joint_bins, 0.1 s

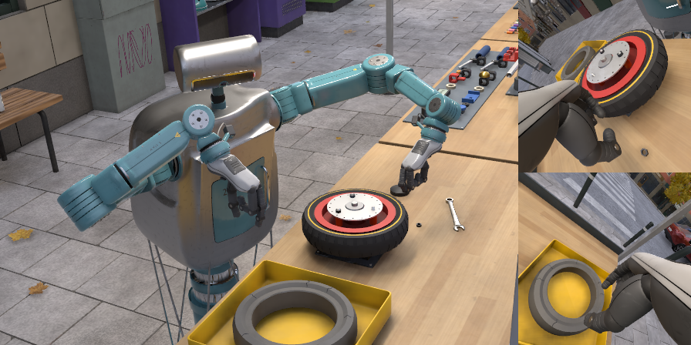R joints 122 64 -71 127 86 -97 61, 448 -259 271, 0 0 -100, 100 -1 0, 32, tips 16 15 124, 15 79 126, 6 44 74. L joints 123 57 -115 86 137 -71 -74, 512 281 119, 0 0 -100, 3 100 0, 12, tips 17 -28 106, 17 -66 108, 6 -43 74. Torso joints 225. Base. Camera 1420 -1164 1020, -64 63 -44, 72 69 -8

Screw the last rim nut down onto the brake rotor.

129 128 129 128 129 127 128 83 128 128 128 128 128 128 128 128 128 122 132 126 130 124 141 133 31 128 128 128 128 128 128 128 128 128 127 128 128 128
